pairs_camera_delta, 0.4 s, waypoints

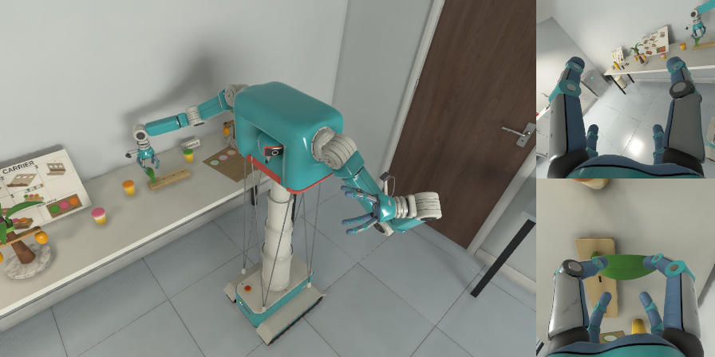R -643 -67 1740, -2 77 64, 14 -63 76, 65, tips 0 -39 123, 39 0 123, 0 39 123, -39 0 123. L 224 87 911, -99 4 13, 4 -78 62, 126, tips 0 73 123, 73 0 123, 0 -73 123, -73 0 123. Base. Camera 1163, 2 -77 -64

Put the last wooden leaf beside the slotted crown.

R: position x=-8 y=+25 z=+14 rotation rx=-0.2 ry=-0.3 rz=+0.4 grip=-7 thumb thumb_x=+0 thumb_y=+3 thumb_z=+0 index index_x=-4 index_y=+0 index_z=+0 middle middle_x=+0 middle_y=-4 middle_z=+0 ring ring_x=+4 ring_y=+0 ring_z=+0 | L: position x=+0 y=+0 z=+0 | base forward=+0 left=+0 turn_left=+0.0
